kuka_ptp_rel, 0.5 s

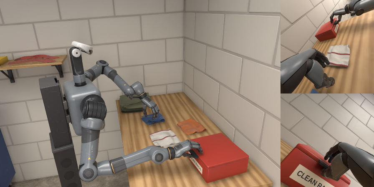R joints -23 12 9 118 -3 -11 19, 516 -427 104, 75 -16 -64, 63 -14 77, 30, tips 17 24 124, 26 70 125, 6 70 125, -15 70 121. L joints 81 69 -94 129 62 -35 34, 487 31 125, -1 0 -100, -54 84 0, 44, tips 17 -17 124, 26 -77 124, 6 -77 125, -15 -77 121. Torso joints 638. Base. Camera -120 -1192 844, 38 85 -37, 90 -43 -6

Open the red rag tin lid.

R: PTP_REL {A1 0.08, A2 0.53, A3 0.13, A4 1.03, A5 0.13, A6 -1.18, A7 0.38}
R: GRIP(29.9)
L: PTP_REL {A1 -0.01, A2 0.04, A3 0.00, A4 0.05, A5 -0.03, A6 0.01, A7 0.02}
